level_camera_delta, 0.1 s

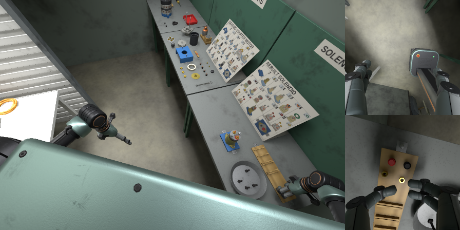R 569 823 46, -2 100 -1, -85 -2 -52, 20, tips 0 -20 129, 12 18 131, -12 18 130. L -288 680 256, 0 100 0, 97 0 -25, 126, tips 0 75 145, 12 -74 147, -12 -74 147. Base. Camera 1660, 0 86 50, 100 0 0

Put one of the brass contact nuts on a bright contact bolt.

R500501501500500500501t500500500i500500499m500500500 L500500500 B500500500
